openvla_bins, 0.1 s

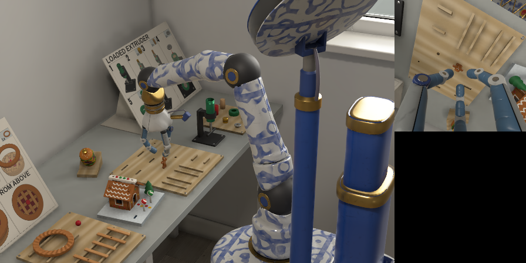R -110 53 2034, 10 81 59, -52 54 -66, 30, tips 0 -23 147, 20 12 147, -20 11 147. Base. Camera 1085, -4 -88 -48

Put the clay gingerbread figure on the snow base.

128 130 132 128 127 125 54 128 128 128 128 128 128 128 128 128 128 128 128
